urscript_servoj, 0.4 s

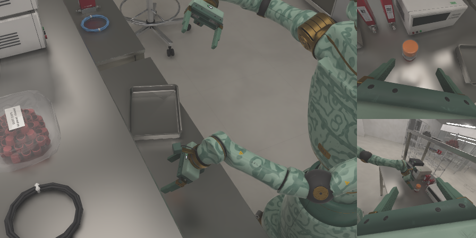R joints -17 73 53 114 -66 69 -94, 435 -363 391, 58 77 -24, 75 -40 52, 99. L joints 63 -11 -46 59 43 -75 36, 656 -115 112, 56 -38 -74, -55 -83 1, 106. Torso joints 295. Camera 941 597 1170, -28 -63 -73, -91 42 -1
servoj([-0.2957, 1.2682, 0.9217, 1.9952, -1.1438, 1.2109, -1.6365]) # right
rq_move(26) # right
servoj([1.1050, -0.1932, -0.8060, 1.0350, 0.7466, -1.3071, 0.6233]) # left
rq_move(9) # left
set_torso([0.295])

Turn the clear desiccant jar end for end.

servoj([1.1448, -0.1788, -0.7811, 0.9877, 0.7457, -1.2475, 0.5851]) # left
rq_move(0) # left
